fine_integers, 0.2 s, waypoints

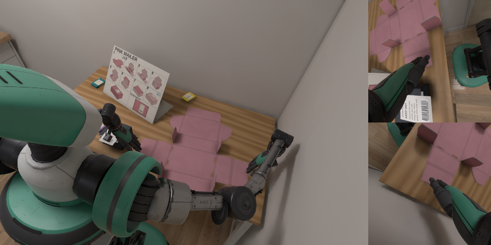R 439 -603 93, -8 -61 -79, 9 78 -62, 29, tips 56 103 74, 26 144 97, 4 151 104, -17 145 97, -40 124 84. L 300 85 76, -22 41 -89, -43 78 46, 29, tips 55 -104 75, 27 -143 97, 4 -153 102, -17 -145 97, -40 -125 83. Base. Camera -160 -376 937, 64 20 -74, 37 -93 6
43908,-60299,9302,-1728,-29253,10093,2904,5573,10346,7437,2641,14357,9707,426,15143,10448,-1732,14499,9729,-4004,12445,8357,30031,8530,7609,7264,-28565,-6965,2934,5524,-10403,7454,2660,-14333,9693,424,-15342,10205,-1743,-14530,9711,-4006,-12453,8344,0,0,0

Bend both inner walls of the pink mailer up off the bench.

44039,-60836,9390,-1668,-29147,10457,2978,5627,10351,7431,2636,14356,9708,423,15364,10216,-1733,14442,9760,-4004,12465,8359,29885,9120,7485,7244,-28519,-7065,2923,5540,-10407,7423,2669,-14359,9674,447,-15273,10184,-1734,-14467,9800,-4005,-12467,8356,-2,-9,-4
